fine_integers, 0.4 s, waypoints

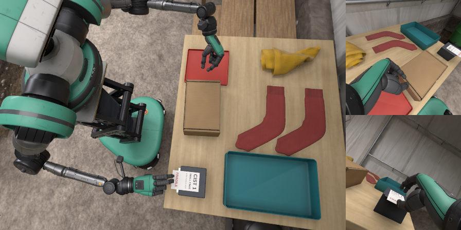R 395 -324 114, 75 20 -63, 64 2 77, 29, tips 15 26 125, 24 72 126, 6 68 126, -10 40 66, -21 39 59. L 511 153 179, -37 -51 -77, -91 35 21, 3, tips 15 -34 125, 16 -59 125, 6 -44 74, -10 -40 66, -22 -39 59. Base. Camera 501 -318 996, -13 28 -95, 99 12 -10
39451,-32428,11405,16479,18461,9864,2869,1489,2606,12466,2378,7162,12582,583,6788,12561,-1029,4007,6634,-2138,3937,5946,51121,15278,17938,14747,-19874,2664,263,1502,-3389,12458,1582,-5923,12524,621,-4382,7437,-966,-4007,6618,-2154,-3863,5947,0,0,0

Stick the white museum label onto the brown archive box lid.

40186,-32381,9117,16599,18302,9787,2168,1486,2782,12471,2381,6544,12582,582,6506,12565,-929,4007,6634,-2114,3929,5933,51132,15258,17930,14748,-19873,2661,261,1552,-3445,12426,1570,-5980,12536,640,-4371,7471,-1045,-3987,6579,-2135,-3856,5940,4,-4,0
